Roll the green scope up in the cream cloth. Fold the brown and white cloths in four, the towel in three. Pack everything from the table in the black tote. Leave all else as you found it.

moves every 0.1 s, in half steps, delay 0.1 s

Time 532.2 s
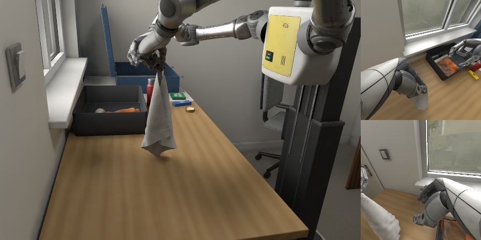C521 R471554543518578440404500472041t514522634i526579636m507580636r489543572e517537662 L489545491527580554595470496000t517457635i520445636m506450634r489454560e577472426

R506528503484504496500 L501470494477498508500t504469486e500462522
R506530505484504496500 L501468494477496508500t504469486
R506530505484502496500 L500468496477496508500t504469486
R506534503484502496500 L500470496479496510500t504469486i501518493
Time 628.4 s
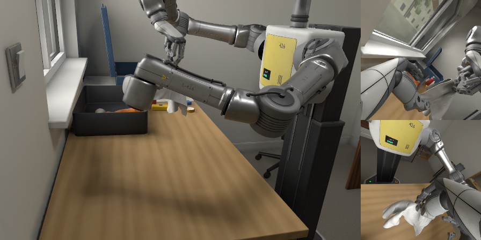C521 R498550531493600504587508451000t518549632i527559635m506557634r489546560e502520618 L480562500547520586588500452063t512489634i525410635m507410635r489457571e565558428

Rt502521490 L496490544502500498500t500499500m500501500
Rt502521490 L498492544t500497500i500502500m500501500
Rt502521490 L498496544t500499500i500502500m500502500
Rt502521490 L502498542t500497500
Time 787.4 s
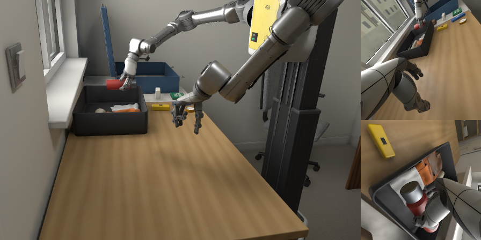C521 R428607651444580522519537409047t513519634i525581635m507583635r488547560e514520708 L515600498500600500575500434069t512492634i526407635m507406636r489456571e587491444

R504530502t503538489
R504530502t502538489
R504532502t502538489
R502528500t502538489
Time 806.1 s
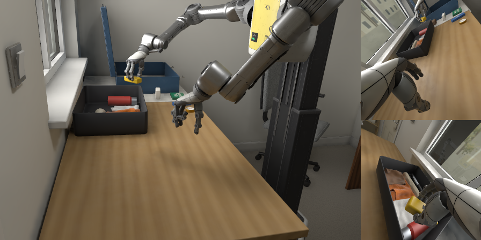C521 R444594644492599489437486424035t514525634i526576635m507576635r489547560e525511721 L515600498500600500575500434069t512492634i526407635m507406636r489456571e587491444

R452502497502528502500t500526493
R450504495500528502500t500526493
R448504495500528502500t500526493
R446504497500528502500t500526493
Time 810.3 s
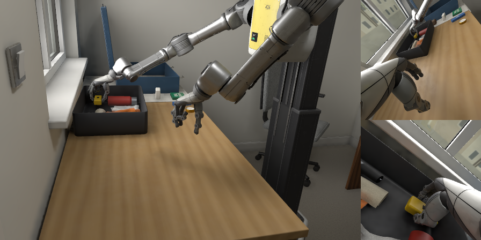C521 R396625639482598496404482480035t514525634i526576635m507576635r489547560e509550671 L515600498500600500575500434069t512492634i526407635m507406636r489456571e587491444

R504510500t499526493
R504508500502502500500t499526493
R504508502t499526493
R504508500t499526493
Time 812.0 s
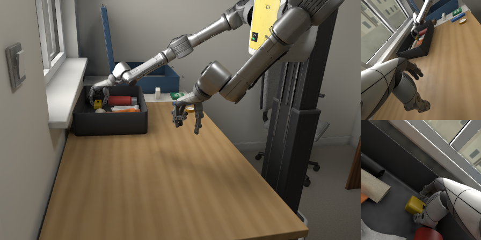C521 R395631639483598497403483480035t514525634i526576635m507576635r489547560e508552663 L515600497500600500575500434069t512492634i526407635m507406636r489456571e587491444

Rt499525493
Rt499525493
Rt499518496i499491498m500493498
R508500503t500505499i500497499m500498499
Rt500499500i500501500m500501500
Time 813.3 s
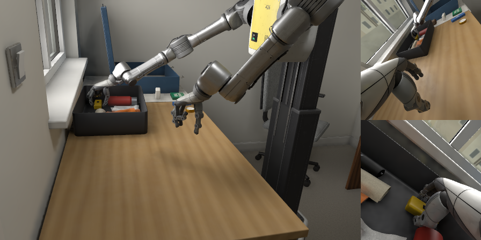C521 R395631639483598496403483481049t513518634i526583635m507584635r489545564e508552663 L515600497500600500575500434069t512492634i526407635m507406636r489456571e587491444

Rr500499504
Rt500498499r500500503
hold
hold
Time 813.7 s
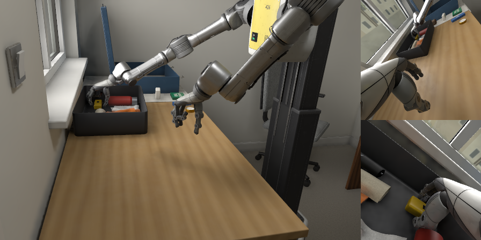C521 R395631639483598496403483481053t513516634i526585635m507585635r489543571e508552663 L515600497500600500575500434069t512492634i526407635m507406636r489456571e587491444

R508494501t500499500
hold
hold
hold
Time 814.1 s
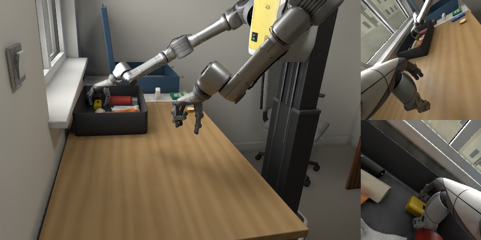C521 R396631639483598496403483481054t513515634i526585635m507585635r489544571e508552664 L515600497500600500575500434069t512492634i526407635m507406636r489456571e587491444

R506486501m500501500
R506474501t500500501
R508462503
R510454501t500501500
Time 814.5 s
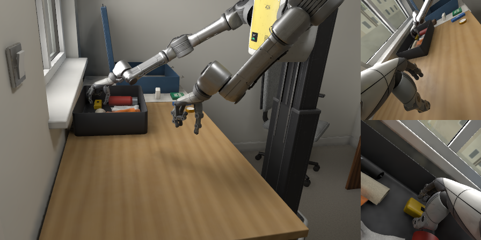C521 R396628639483598496403482481054t513515634i526585635m507586635r489544571e509552667 L515600497500600500575500434069t512492634i526407635m507406636r489456571e587491444

R512450501500498498500
R512448499t500499500i500501500
R514448499498496498500t500499500
R518450502498496498500t500499500i500502500m500501500
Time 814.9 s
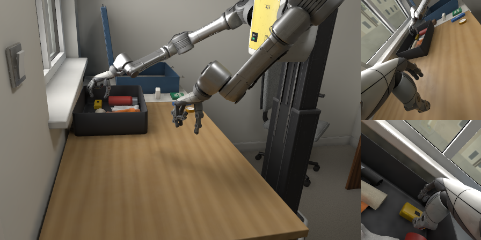C521 R397618639483599497404483480054t513515634i526586635m507586635r489544571e509548677 L515600498500600500575500434069t512492634i526407635m507406636r489456571e587491444

R522452502500494496500
R526454503500492496500t500499500m500502500
R530456503500490496500i500501500e500464540
R534460503500490496500t500499500i500501500
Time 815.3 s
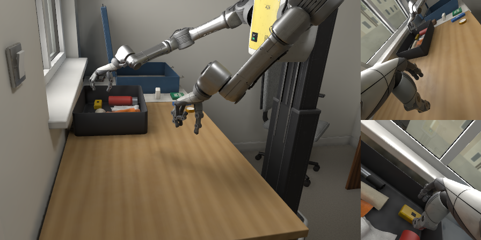C521 R402609639486599496404485475057t513515634i526587635m507588635r489544571e510543686 L515600498500600500575500434069t512492634i526407635m507406636r489456571e587491444

R536462504500488496500t500499500
R540466504500486496500t500499500i500501500m500501500
R542470504500486496500t500499500
R544472504500486496500t500499500i500501500m500501500
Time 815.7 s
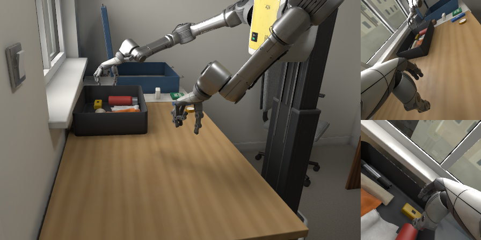C521 R409601640488599496407487467059t513514634i526588635m507589635r489544571e512537696 L515600498500600500575500434069t512492634i526407635m507406636r489456571e587491444

R546476505500484496500t500499500
R548478505500482496500t500499500i500501500m500501500
R550482505500482496500t500499500
R548484505500482496500t500499500i500501500
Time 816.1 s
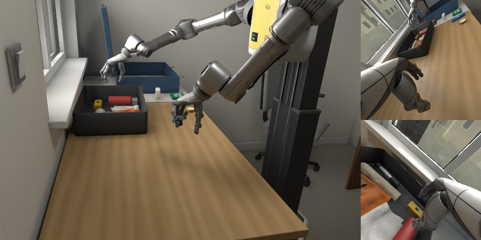C521 R418597641490599496411489456060t512513634i526589635m507589635r489544571e516531705 L515600498500600500575500434069t512492634i526407635m507406636r489456571e587491444

R544488506500484496500
R538490506500486498500
R530494503500490498500
R522496502500492498500
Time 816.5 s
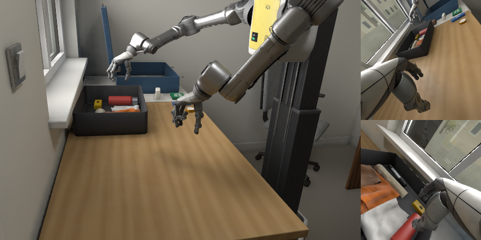C521 R427595642492600495416491447062t512512634i526590635m507590635r489544571e519527711 L515600498500600500575500434069t512492634i526407635m507406636r489456571e587491444

hold
R506498501
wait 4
R500498502
R498500502
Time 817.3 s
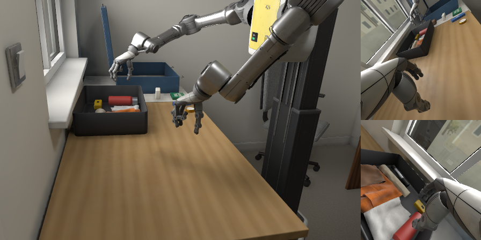C521 R429595642493600495417492445062t512512634i526590635m507590635r489544571e520525713 L515600498500600500575500434069t512492634i526407635m507406636r489456571e587491444

R498500500
hold
hold
hold
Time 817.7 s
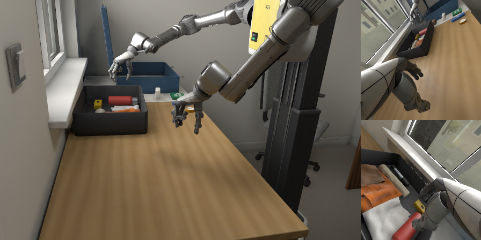C521 R428595642493600495417492445062t512512634i526590635m507590635r489544571e520525712 L515600498500600500575500434069t512492634i526407635m507406636r489456571e587491444

R518498502500494500500
R532498501500490500500
R548498503500484500500
R558498504500480500500t500499500m500501500
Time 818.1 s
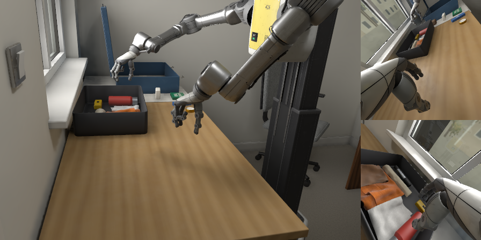C521 R432595642493600495420492441062t512512634i526590635m507590635r489544571e521524714 L515600498500600500575500434069t512492634i526407635m507406636r489456571e587491444

R562498504500478498500e518468526
R564498502500478498500i500501500e516466524
R566498503500478498500
R566498503502478498500t500499500
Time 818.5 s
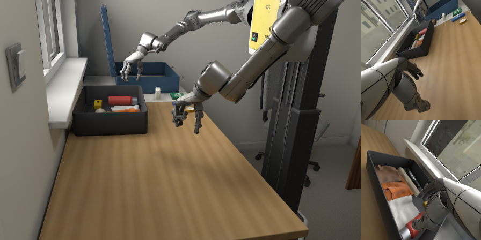C521 R444595643495600495430492429063t512511634i526590635m507591635r489544571e526519720 L515600498500600500575500434069t512492634i526407635m507406636r489456571e587491444

R566498503502478498500
R568498503500478498500i500501500m500501500
R568500503500478498500
R568500503500480498500
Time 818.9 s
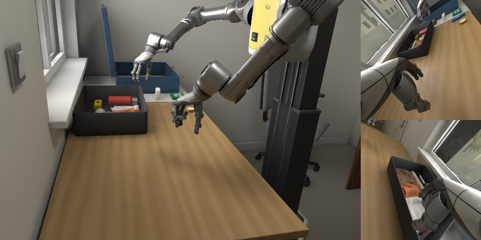C521 R458595644496600495442493419064t512511634i526591635m507591635r489544571e530513725 L515600498500600500575500434069t512492634i526407635m507406636r489456571e586491444

R566500503500480498500
R566500503502480498500
R566502501502480498500
R566506501502482498500t500499500m500501500
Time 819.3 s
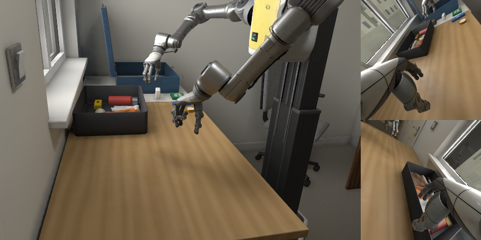C521 R471595644497600496454495411065t512511634i526591635m507591635r489544571e535508729 L515600498500600500575500434069t512492634i526407635m507406636r489456571e586491444

R566512501500482498500
R564516502500482498500
R562518502502482498500
R562520502502482498500i500501500
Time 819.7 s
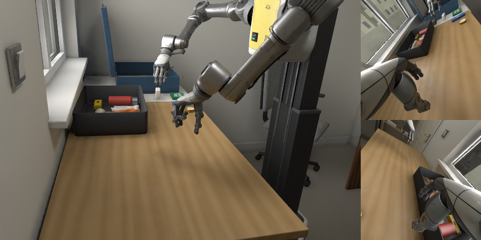C521 R484598645498600496466495406066t512510634i526591635m507592635r489544571e539506732 L515600498500600500575500434069t512492634i526407635m507406636r489456571e586491444

R562524502502482498500
R562526502502484498500
R560526500500484500500
R560528500500486500500t500499500
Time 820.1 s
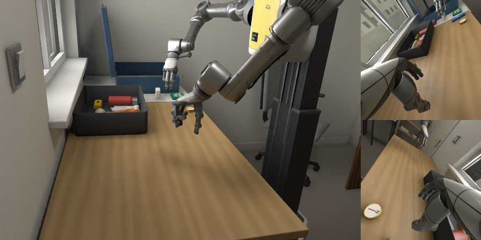C521 R496603645499600497477497403066t512510634i526592635m507592635r489544571e541506733 L515600498500600500575500434069t512492634i526407635m507406636r489456571e586491444

R558530500500486500500
R556532502502486498500
R556534502502486498500
R556536502500488500500
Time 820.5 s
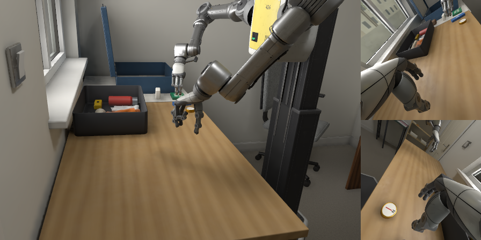C521 R508610646499600498488498401067t512509634i526592635m507592635r489544571e544508734 L515600498500600500575500434069t512492634i526407635m507406636r489456571e586491444

R552540501500490500500
R548542503500490500500
R540540502500492500500
R532534501500494500500
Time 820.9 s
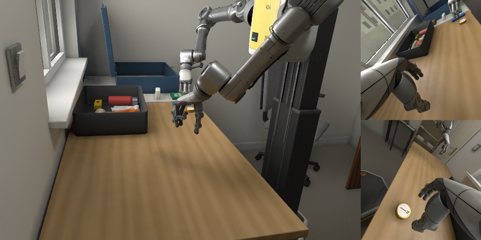C521 R518618646500600498495498400067t512509634i526592635m507592635r489544571e546514735 L515600498500600500575500434069t512492634i526407635m507406636r489456571e586491444

R524528500
R518520500500498500500
R512510499
hold
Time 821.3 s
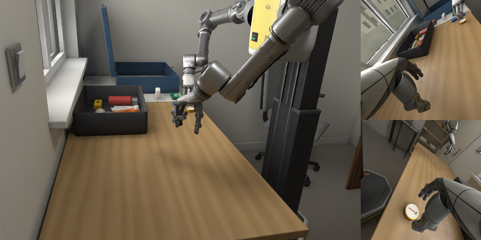C521 R522624646500600498498498400067t512509634i526592635m507592635r489544571e548519735 L515600498500600500575500434069t512492634i526407635m507406636r489456571e586491444

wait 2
R502500500
R502506500
R502510500
R502510500
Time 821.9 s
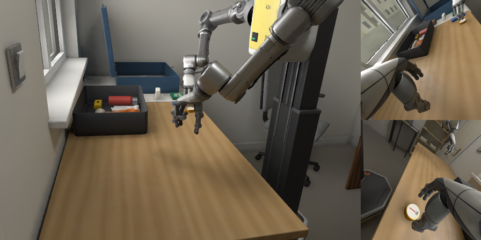C521 R523624646500600498498498400067t512509634i526592635m507592635r489544571e548520735 L515600498500600500575500434069t512492634i526407635m507406636r489456571e586491444

R504510500
R504510500t500501500
R504512500
R502512500
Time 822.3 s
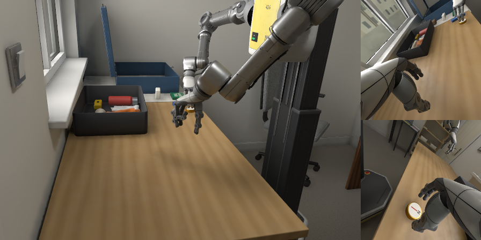C521 R523627646500600498498498400067t512509634i526592635m507592635r489544571e548522735 L515600498500600500575500434069t512492634i526407635m507406636r489456571e586491444

R502510500i500499500m500499500
R504510500
R504510500
R504510500
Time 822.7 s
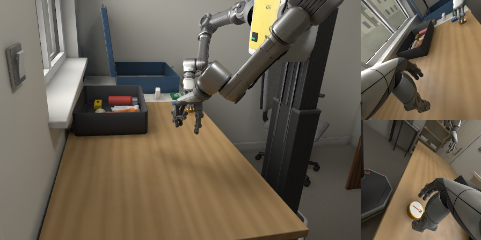C521 R523629646500600498498498400066t512510634i526592635m507592635r489544571e548524734 L515600498500600500575500434069t512492634i526407635m507406636r489456571e586491444

R502510500
R502512500
R502510500
R504508500
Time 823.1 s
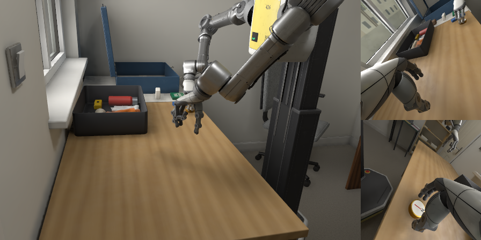C521 R523632646500600498498498400065t512510634i526591635m507591635r489544571e548526734 L515600498500600500575500434069t512492634i526407635m507406636r489456571e586491444

R504508500
R502504500500500500500
hold
hold
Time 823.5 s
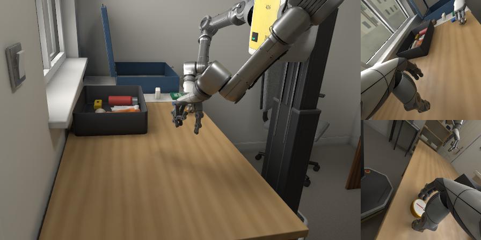C521 R524634647500600498498498400065t512510634i526591635m507591635r489544571e548527734 L515600498500600500575500434069t512492634i526407635m507406636r489456571e586491444

hold
Rt500502500i500498500m500498500
Rt500503500
Rt500500499i500499500m500499500
Rt500501500i500499500
Rt500507500i500496500m500496500r500500499
Rt500503500i500497500m500498500r500500501
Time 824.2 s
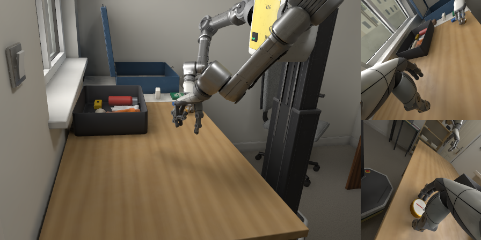C521 R523634646500600498498498400062t512511634i526590635m507590635r489544571e548527734 L515600498500600500575500434069t512492634i526407635m507406636r489456571e586491444

Rt500503500r500500501
Rt500499500m500499500
Rt500502500i500497500m500497500
R504500500i500499500m500499500
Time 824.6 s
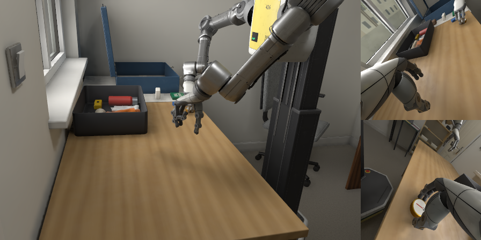C521 R523634646500600498498498400054t513516634i526586635m507586635r489544572e548527734 L515600498500600500575500434069t512492634i526407635m507406636r489456571e586491444

Rt500508500i499496500m500497500r500500498
Rt500501500i500498500r500500499
Rt500505500i500496500m500496500
Rt500498500i501500500m500499500r500500501
Rt500499500i500498500
